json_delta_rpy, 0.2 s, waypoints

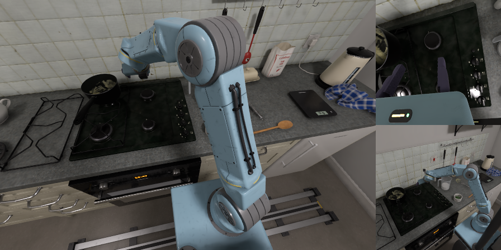R 635 252 216, 63 -3 -78, -2 -100 1, 72. Base. Camera 13 171 597, 60 -11 -79, -19 -98 0

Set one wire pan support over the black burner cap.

{"arm": {"position": {"x": 0.2, "y": 0.0, "z": -0.1}, "rotation": {"roll": 0.1, "pitch": -0.1, "yaw": 0.0}}, "base": {"forward": 0.0, "left": 12.8, "turn_left": 0.0}}
